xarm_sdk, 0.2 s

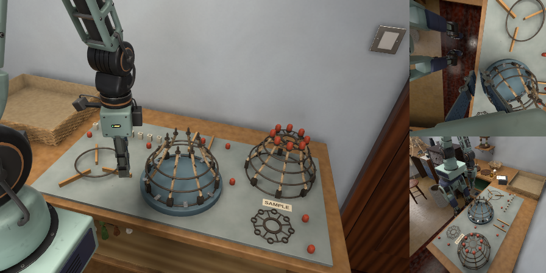R 325 -37 199, 0 0 -100, 92 38 0, 14. Base. Camera -164 -320 686, 81 15 -57, 23 -97 8
arm.set_servo_cartesian([325.3, -37.0, 199.2, 180.0, 0.2, 112.6])
arm.set_gripper_position(86)
base.move(0.0, 0.0, 0.0)

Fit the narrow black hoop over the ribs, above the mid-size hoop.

arm.set_servo_cartesian([334.0, 18.6, 179.6, 180.1, -0.3, 112.6])
base.move(-0.1, -0.1, 0.0)
